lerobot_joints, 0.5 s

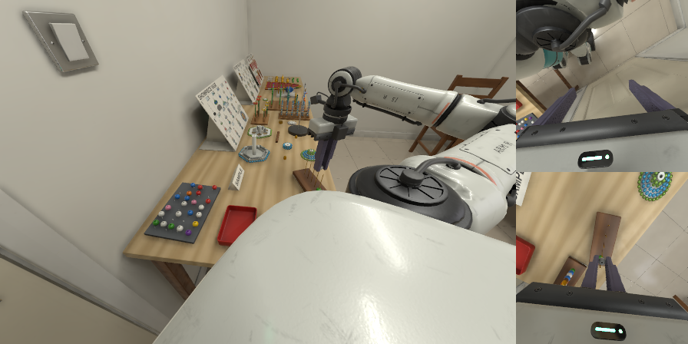R joints 85 127 -78 113 -84 96 28, 166 -587 124, 0 0 -100, -66 -75 0, 17. L joints 20 117 29 136 -35 101 -126, 195 285 290, 0 0 -100, 0 100 0, 128. Torso joints 286. Base. Head -60 39. Camera 113 -74 486, 39 -67 -63, -87 -50 0
{"right_j1.pos": 84.6, "right_j2.pos": 126.9, "right_j3.pos": -78.1, "right_j4.pos": 113.1, "right_j5.pos": -83.9, "right_j6.pos": 95.8, "right_j7.pos": 28.1, "right_grip.pos": 13, "left_j1.pos": 20.5, "left_j2.pos": 116.6, "left_j3.pos": 29.1, "left_j4.pos": 136.1, "left_j5.pos": -34.9, "left_j6.pos": 101.1, "left_j7.pos": -125.9, "left_grip.pos": 100, "t1.pos": 286.0, "forward.pos": 0.0, "left.pos": 0.0, "turn_left.pos": 0.0, "pan.pos": -59.9, "tilt.pos": 39.4}

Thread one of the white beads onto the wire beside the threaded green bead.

{"right_j1.pos": 84.0, "right_j2.pos": 126.9, "right_j3.pos": -83.8, "right_j4.pos": 113.4, "right_j5.pos": -86.0, "right_j6.pos": 89.9, "right_j7.pos": 28.0, "right_grip.pos": 11, "left_j1.pos": 20.5, "left_j2.pos": 116.6, "left_j3.pos": 29.1, "left_j4.pos": 136.0, "left_j5.pos": -34.9, "left_j6.pos": 101.1, "left_j7.pos": -125.9, "left_grip.pos": 100, "t1.pos": 285.9, "forward.pos": 0.0, "left.pos": -0.1, "turn_left.pos": 0.0, "pan.pos": -59.9, "tilt.pos": 39.4}
